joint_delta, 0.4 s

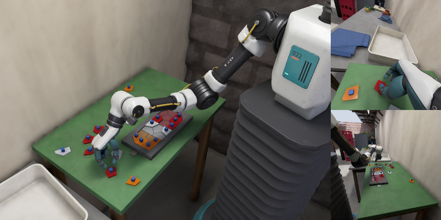R joints 22 18 83 32 -67 7, 566 -299 914, 2 31 -95, 100 -7 0, 10, tips 15 29 124, 15 65 125, 6 43 74, -10 40 66, -21 39 59. Torso joints 448. Base. Camera 825 344 1726, -47 -61 -64, -81 59 3

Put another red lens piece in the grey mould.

R496495481495524493501t500501500i500499500m500500500l500500500 B500500500
